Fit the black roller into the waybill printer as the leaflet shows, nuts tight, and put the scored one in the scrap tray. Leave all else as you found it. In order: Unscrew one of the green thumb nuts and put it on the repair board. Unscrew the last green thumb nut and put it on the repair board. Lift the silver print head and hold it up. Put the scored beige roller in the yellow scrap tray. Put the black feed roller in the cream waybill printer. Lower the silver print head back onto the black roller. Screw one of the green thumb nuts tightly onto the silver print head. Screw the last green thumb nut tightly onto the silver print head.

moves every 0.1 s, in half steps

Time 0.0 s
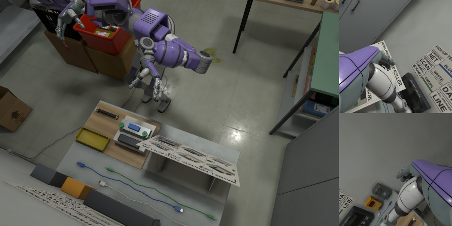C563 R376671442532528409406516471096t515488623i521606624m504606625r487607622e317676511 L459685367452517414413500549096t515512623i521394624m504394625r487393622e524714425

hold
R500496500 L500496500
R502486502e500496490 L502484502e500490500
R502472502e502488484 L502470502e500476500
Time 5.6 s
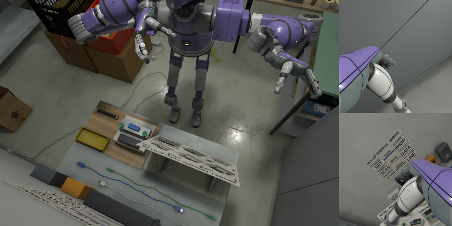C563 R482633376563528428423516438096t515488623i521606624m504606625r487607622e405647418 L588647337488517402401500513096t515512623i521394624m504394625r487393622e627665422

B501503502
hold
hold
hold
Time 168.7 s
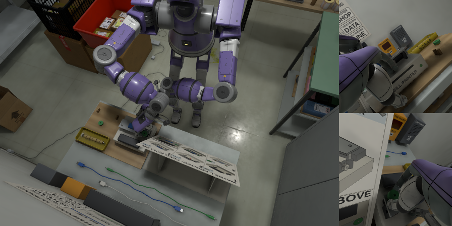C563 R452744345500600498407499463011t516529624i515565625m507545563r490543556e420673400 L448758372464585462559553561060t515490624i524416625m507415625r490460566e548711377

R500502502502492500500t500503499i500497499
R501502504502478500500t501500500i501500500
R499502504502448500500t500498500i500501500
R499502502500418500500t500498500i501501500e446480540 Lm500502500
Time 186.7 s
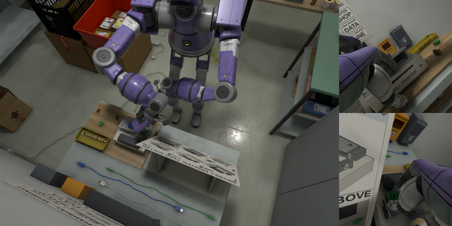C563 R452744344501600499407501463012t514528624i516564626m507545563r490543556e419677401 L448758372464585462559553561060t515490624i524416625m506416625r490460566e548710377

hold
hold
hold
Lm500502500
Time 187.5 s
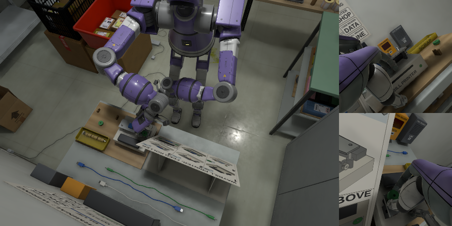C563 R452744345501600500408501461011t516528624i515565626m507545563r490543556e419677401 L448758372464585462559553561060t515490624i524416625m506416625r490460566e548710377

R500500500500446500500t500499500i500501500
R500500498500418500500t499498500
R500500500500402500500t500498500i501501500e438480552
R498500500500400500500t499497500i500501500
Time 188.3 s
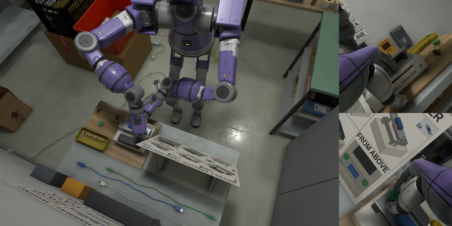C563 R452744345500600501510501401019t515523624i515571626m507543568r490542560e399670418 L448758372464585462559553561060t515490624i524416625m506416625r490460566e548710377

R498500500501426498500i500499500m499500506r500499505
R498498499500434498500r500499505 Lm500501500
R497498497498440499500m500500502
R499500496500440500500m500500501r500499502e498538500
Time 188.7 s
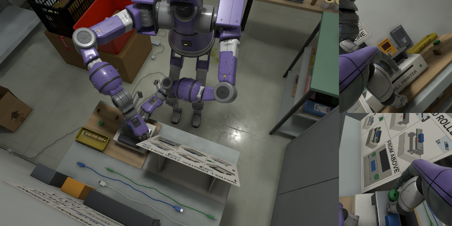C563 R452744345500600501558501418019t515523624i516570626m506543573r490541565e398667420 L448758372464585462559553561060t515490624i524416625m506416625r490460566e548711377

R500500498500434500500e500572498
R500502500500426500500e509584494
R498502500500418500500
R498500500500408500500
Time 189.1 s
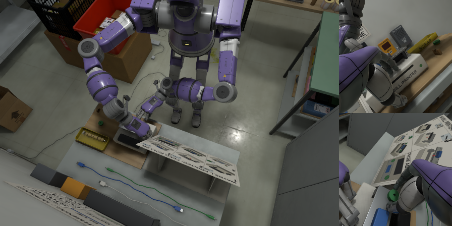C563 R452744345499600501591501459019t515523624i516570626m506543574r490540566e400682417 L448758372464585462559553561059t515490624i524416625m506416625r490460566e548710377

R502502500500402500500
R501502498500400500500
R501500498500398500500
R502500500500400502500e606488426
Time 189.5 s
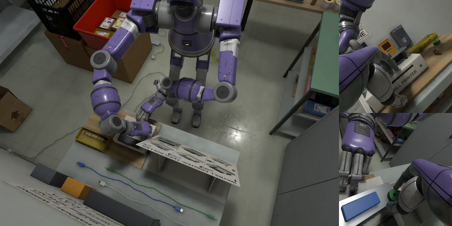C563 R452744345501600500595499531019t515523624i516570626m506543574r490540566e416686404 L448758372464585462559553561060t515490624i524416625m506416625r490460566e548710377

R502498500501422504500 Lm501501501
R500496498499464504500
hold
R496500499500498502500
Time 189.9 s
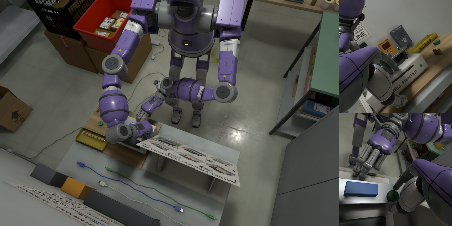C563 R452744345500600500578500562019t515523624i516570626m506543574r490540566e428684397 L448758372464585462559553561060t515490624i524416625m507415626r490460566e548711377

hold
hold
R500500500
Lm499502499
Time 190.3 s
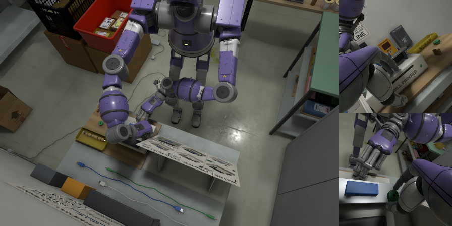C563 R452744345500600500578500562019t515523624i516570626m506543574r490540566e428684397 L448758372464585462559553561060t515490624i524416625m507415626r490460566e548711377

hold
hold
hold
hold
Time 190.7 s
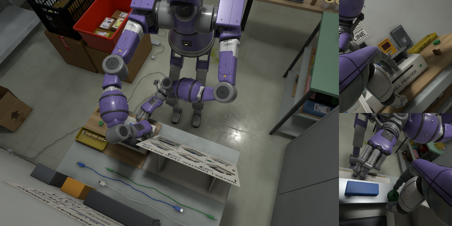C563 R452744345500600500578500562019t515523624i516570626m506543574r490540566e428684397 L448758372464585462559553561060t515490624i524416625m506415625r490460566e548711377

Rt500504500i500495500
R500502500500502500500t500505500i500493500
R500502500500504500500
R500500500500508500500t499504500i499498499
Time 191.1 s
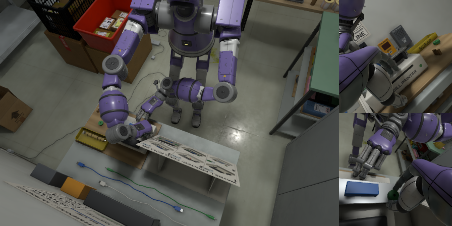C563 R452744345500600500579500561013t515527625i516566626m506543574r490540566e428684397 L448758372464585462559553561060t515490624i524416625m506415625r490460566e548711377

R500500498500516500500t500503499i500494498
R498500499500528500500t500507498i501490497m500500499r500500498
R498500500500560500500t501511497i502486496m500500497r500500497e430496541
R498500500498594500500
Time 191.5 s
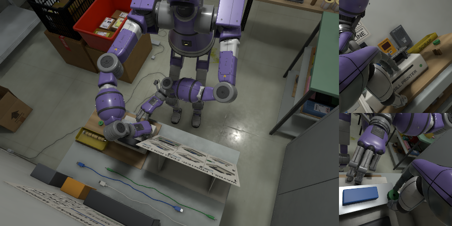C563 R452744345499600500592501540011t515528624i515565625m506543573r490540565e420684401 L448758372464585462559553561060t515490624i524416625m506415625r490460566e548711377

R498500500498610500500m500500497r500500497e398490580 Lm500503500
R498500499500608498500m500500497r500500497
R498498499500600498500m500500497e437472562 Lm500502500
R498500499500592498500t502510497m500500497r500501497e454456548
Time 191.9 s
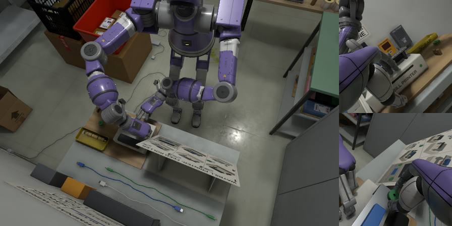C563 R452744344498600501593502464011t514528624i515564625m506543569r490540561e402680416 L448758372464585462559553561059t515490624i524416625m506416625r490460566e548711377

R498500500498584499500
R498500500498574499500m500500497r500501497
R498500500500566500500
R499500502500560500500e502460500
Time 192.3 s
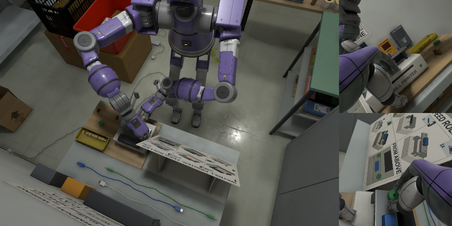C563 R452744344500600501559501419011t515528624i515564625m506543566r490541558e397671420 L448758372464585462559553561059t515490624i524416625m506416625r490460566e548711377

R499500502500562500500t502510498m500501498r500501498
R499500502500568500500
R500500500500574500500
R500500500500584502500e520514473
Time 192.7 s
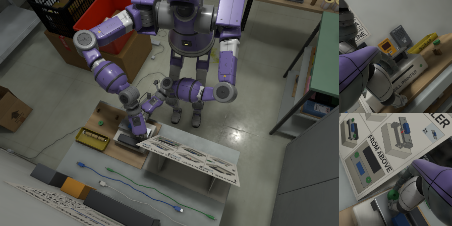C563 R452744345501600501514501401011t514528624i515565625m506544564r490542556e398670419 L448758372464585462559553561059t515490624i524416625m506416625r490460566e548710377

R500500500500600502500 Lm500501500
R500500500499610502500e552514442
R500500500500612502500
R500500500500610502500e573516435
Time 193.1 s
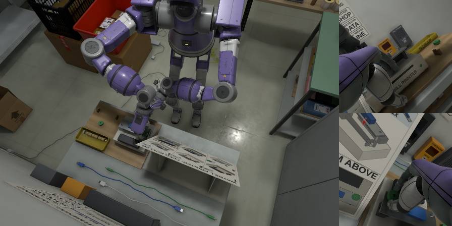C563 R452744344502600500442501419012t514528624i515564625m506544564r490542556e408673409 L448758372464585462559553561059t515490624i524416625m506416625r490460566e548710377

R500500500500612502500t503511497i501489497m500501499r500501500 Lm500501501
R502498501501578504500
R502500501502536501500
R500500500502508501500
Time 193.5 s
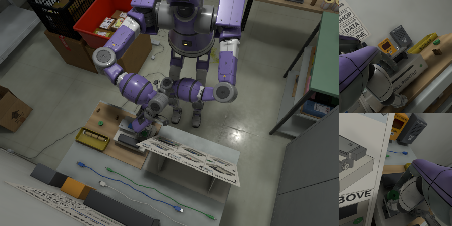C563 R452744345501600499407501463012t515528624i515564625m506545563r490543556e419677401 L448758372464585462559553561059t515490624i524416625m506416626r490460566e548711377

hold
hold
hold
Lm500501500
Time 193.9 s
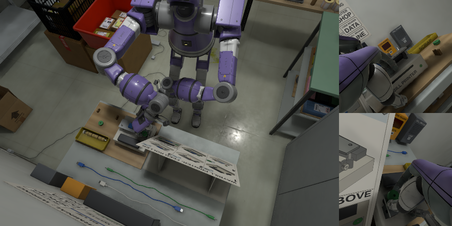C563 R452744345500600500407500463012t515528624i515564625m506545563r490543556e419677401 L448758372464585462559553561059t515490624i524416625m506416626r490460566e548711377

hold
R500500500500494500500t501505499i501495499
R500500500500484500500t500499500i500501500
R500500500500460500500e472484519
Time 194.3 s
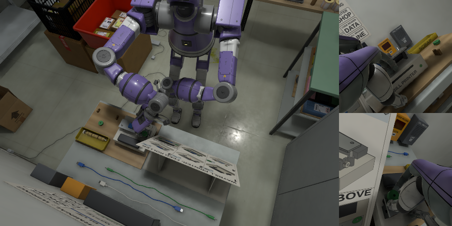C563 R452744345500600500409500458013t515528624i515565626m506545563r490543556e418677401 L448758372464585462559553561060t515490624i524416625m506416626r490460566e548711377

R500500500500428500500t500498500i500501500 Lm501500499
R500500500500408498500t500498500i500501500
R498500500501400498500t499497500i500503500e435482556
R498500500500400500500t500498500 Lm500501500
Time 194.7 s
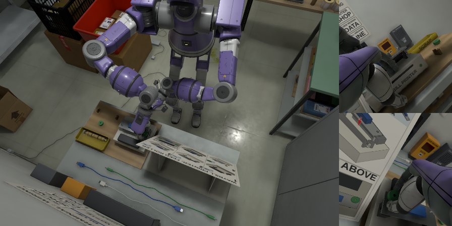C563 R452744344500600501451501413016t515525624i515567626m506545563r490543556e407673410 L448758372464585462559553561060t515490624i524416625m507415625r490460566e548711377

R500500502500400500500i500503500m500499503r500499502e449486555
R500500502500406498500m500499506r500498506
R500500500500414498500t500499500r500497507e475478533
R498502500500420498500m500500506r500498506e491466514
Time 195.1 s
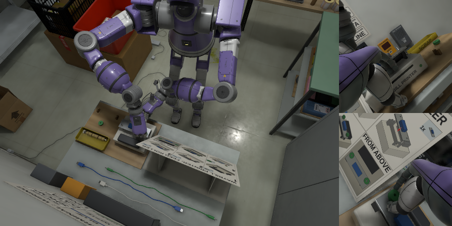C563 R452744345499600501518501402019t515524624i515570626m506544568r490541561e399669419 L448758372464585462559553561060t515490624i524415625m507415625r490460566e548711377

R498500499500430498500m500501504r500499504
R497498497500438498500m500500502r500500503 Lm499501501
R499498496500442500500m500500502e496532501
R500500498500438500500e495566503
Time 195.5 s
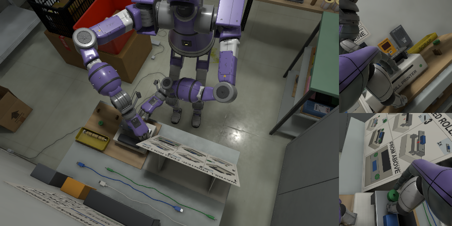C563 R452744344499600501562501422019t515523624i515571626m506544571r490540565e398668419 L448758372464585462559553561060t515490624i524415625m506415625r490460566e548711377

R500502500500430500500m500500502e502582500
R498500500500424498500m500500502 Lm500502500
R498502500502414500500
R500500498500406500500
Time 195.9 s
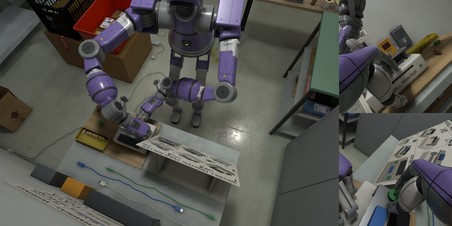C563 R452744345499600501595501468019t515523624i515571626m507544574r490540566e402682416 L448758372464585462559553561060t515490624i524415625m506416626r490460566e548711377

R502502500500402500500
R502502500500400500500
R502500500500398502500
R500500500499406502500e603486430
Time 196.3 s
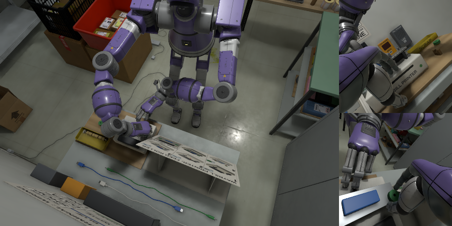C563 R452744345501600500592499540019t515523624i515571626m507544574r490540566e419686402 L448758372464585462559553561060t515490624i524415625m506416626r490460566e548711377

R500498498499442504500 Lm500501499
R498498499499476504500
Lm500502499
hold
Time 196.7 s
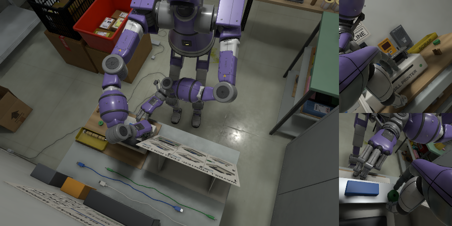C563 R452744345500600500578500562019t515523624i515571626m507544574r490540566e428684397 L448758372464585462559553561060t515490624i524415625m506415625r490460566e548710377

hold
hold
hold
R500500500500502500500t500501500i500497499 Lm500502500
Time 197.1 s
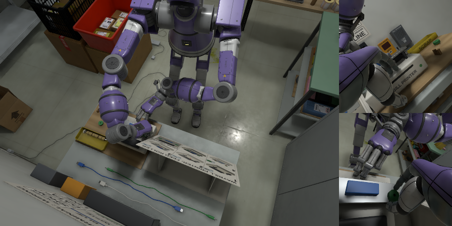C563 R452744345500600500578501562019t515523624i515571626m507544574r490540566e428683397 L448758372464585462559552561060t515490624i524415625m506415625r490460566e548710377

Rt500504500i500494499
R500500498500504502500i500494500 Lm501502501
R500500498500508502500t500504500
R500500500500516500500t500503500i500502500
